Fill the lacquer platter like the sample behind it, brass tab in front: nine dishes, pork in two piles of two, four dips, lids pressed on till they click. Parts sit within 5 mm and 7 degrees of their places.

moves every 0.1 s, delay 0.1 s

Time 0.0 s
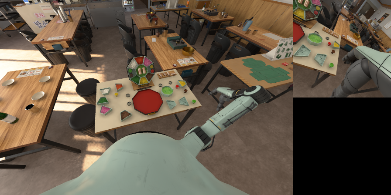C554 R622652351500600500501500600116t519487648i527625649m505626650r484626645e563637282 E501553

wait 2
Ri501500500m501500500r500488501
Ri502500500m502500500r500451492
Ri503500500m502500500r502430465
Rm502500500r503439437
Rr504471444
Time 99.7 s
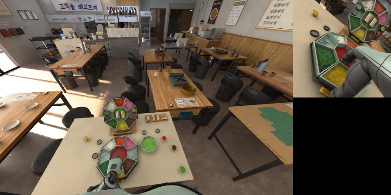C540 R444713299501600500490500600094t520500649i531612650m508612650r487549576e525673228 E538540

hold
Rr500500502
hold
hold
R500496500
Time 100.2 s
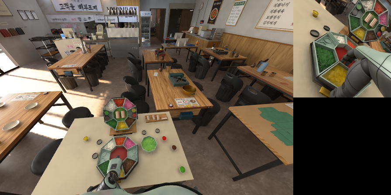C540 R444713299501600500490500600094t520500649i531612650m508612650r486548579e525673228 E538540

R500490500
R500484500
R500481500
R500485500
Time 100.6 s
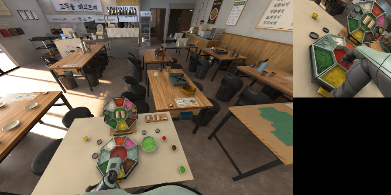C540 R444706299500600500490500600094t520500649i531612650m508612650r486548579e524673228 E538540

R500491500
hold
hold
hold
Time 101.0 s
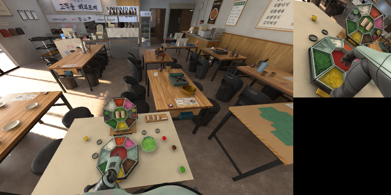C540 R444705299501600500490500600094t520500649i531612650m508612650r486548579e523673229 E538540

hold
Ri500501500
Rt500495500i499508498m500503500r500500502
Rt498482496i498520492m499515495r500501515
Rt498469489i497530486m498531487r497528546
Rt502465481i497535479m497532484r495582550
Rt501474481m498528483r495601527
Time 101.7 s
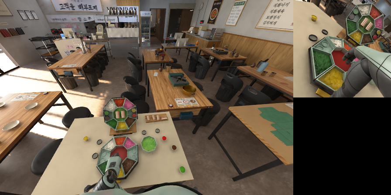C540 R444705299501600500490500600116t518476643i529636640m507634642r485558612e523673229 E538540

Rt499486488i499513489r501575500
Rt499492492i500504496m499509493r503532490
Rt500498496r502513492
Rt501499498r500508495
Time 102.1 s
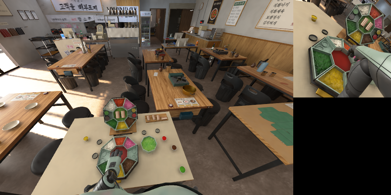C540 R444705299501600500490500600116t519457627i527655626m505655628r484649627e523673229 E538540

Rt500501500i500499502m500498502r500501501
R504498504500498500500t500506504i500495505m500494506r500494507
R509496508500495500500t500508509i500491509m500491509r500490510
R515495512500492501500t500511510i500489510m500489510r500495505
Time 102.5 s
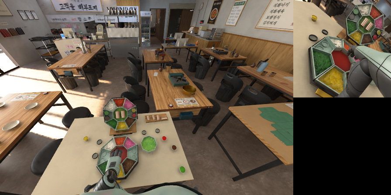C540 R446704300501600500486500599116t519461630i527651631m505651632r484649630e524673227 E538540

R519494515500490501500t500504505i500494505m500494505r500495504
R521494516500490500500t500503502i500495503m500495503r500497503
R521494517501490500500t500501501m500498501
R521495518501489500500t500502501r500498501
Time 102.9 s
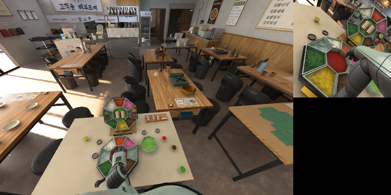C540 R454702306500600499473501596116t519467636i527643637m505644638r484645634e522672220 E538540

R522495518501489500500t500502501i500499501
R522495518501489500500t500499499m500499500
R522496518500489499500t500499499i500501500m500501500
R522496518500489499500t500502501i500499500m500499500
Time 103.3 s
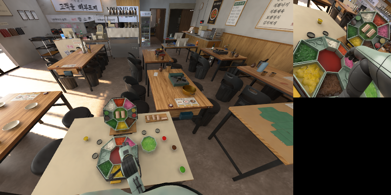C540 R464700315500600500455500589116t519468637i527642638m505642639r484643634e515673217 E538540

R523496519500488500500t500507503i500497501m500498501
R525496520500487500500t500501500i500500501m501500500
R527496523500486499500i500501500m500501500
R529497525500485499500
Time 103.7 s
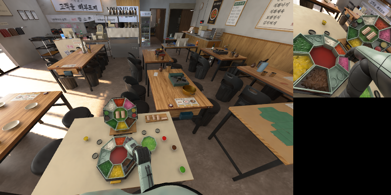C540 R474698323500600500440500580116t519472638i527642638m505642639r484643634e507675225 E538540

R534498529500482499500
R539498533500480499500
R539499532500480499500
R535499528500482500500
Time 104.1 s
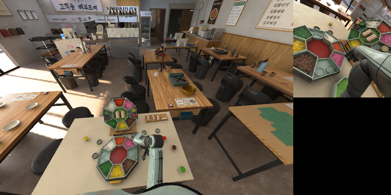C540 R490697336500600500420500560116t518470637i527642638m505643639r484643634e507675247 E538540

R527500521500487500500
R518500515500491499500
R509500508500495499500
hold
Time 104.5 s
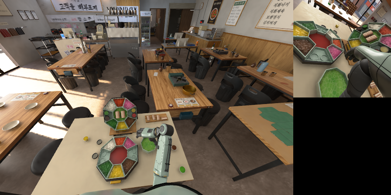C540 R500697344500600500410499543116t518470637i527642638m505643639r484643634e511673259 E538540

hold
hold
hold
R502506499
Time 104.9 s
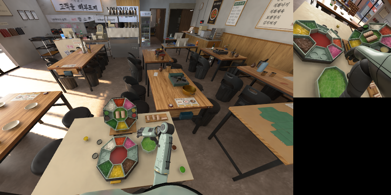C540 R500697345500600500410500543116t518470637i527642638m505643639r484643634e511673259 E538540

R504512499499500499500
R504517498
R503520498
R502522499500501500500
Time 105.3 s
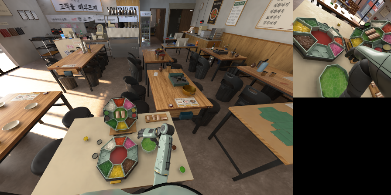C540 R502703344501600499410501543116t518470637i527642638m505643639r484643634e510674257 E538540

R501521499t502501501i500499501m500498501r500499501
R500518500t502505503i500495504m500495504r500495504
R500514500t501508505i500492506m500492506r500492506
R500509500t500511507i500489507m500490507r500490507
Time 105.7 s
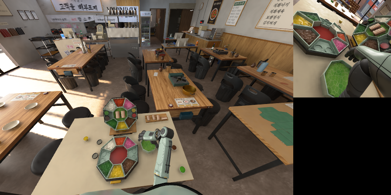C540 R502712344501600499410501544116t519473639i527640640m505640641r484640637e510674255 E538540

R500505500i500489507m500489507r500489507
R500502500i500489506m500488505r500489505
Rt500498499i500501499m500494503r500495503
Ri500497501m500500499r500495501
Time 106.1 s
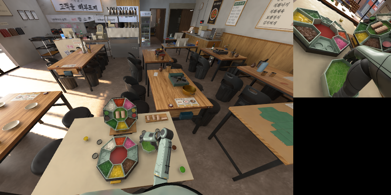C540 R502714344500600500410501544116t519480644i527629648m505627649r484627645e510674254 E538540

Rt500511503i500495501m500501499r500501500
Rt500517505i500490504m500497500r500499500
Rt500518505i500491503m500496501r500496501
Ri500490503r500497501
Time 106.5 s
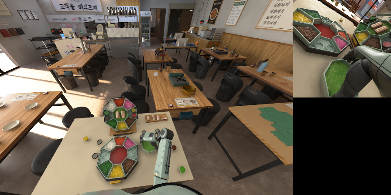C540 R502714344501600499410501544116t519482645i527628648m505628648r484628644e510674254 E538540

Ri500489503
hold
Rt500514503r500496501
R500500500
R499496500
R499491500
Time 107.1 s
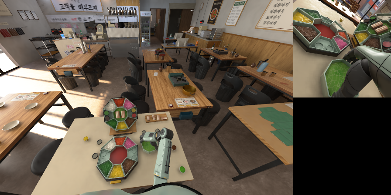C540 R502713344501600499410501544116t520483646i527628648m505628649r484628645e510674254 E538540

R500484500
R500478500
R500472500t497513503m500495501
R499471500500499500500
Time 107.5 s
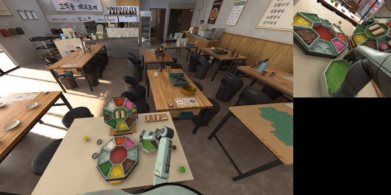C540 R502704344501600500410501544116t521483646i527629647m505628649r484628645e510674256 E538540

R490479497500497500500
R479489493499495500500
R468494488500492500500
R460494485500490500500
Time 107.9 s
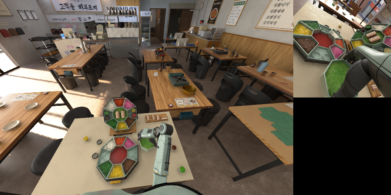C540 R496698342501600499408501538116t519483645i527628648m505627649r484627645e509674257 E538540

R453494482500488501500
R449495481500487501500
R448497481499487501500
R448499481499487501500
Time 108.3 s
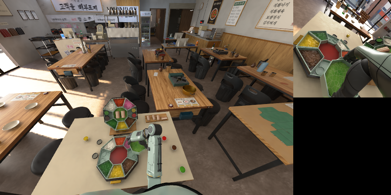C540 R475696334502600500402502521116t519483645i527628648m505627649r484627645e505674255 E538540

R448500481500486501500
R449501481500487501500
R455502483500488501500t499513502i500489503
R463503486500490502500
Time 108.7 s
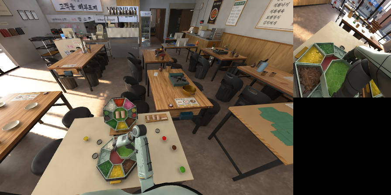C540 R450697325502600500400502499116t519483646i527628648m505627649r484627645e501674255 E538540

R474502491500494502500
R484501494500496501500
R491500497t497510502i500487504r501495501
R496500499500499501500
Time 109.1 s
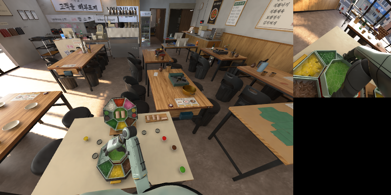C540 R442698321502600500400502491116t520484646i527629647m505628649r484628645e499674256 E538540

hold
R500500500500500501500
hold
R500499500
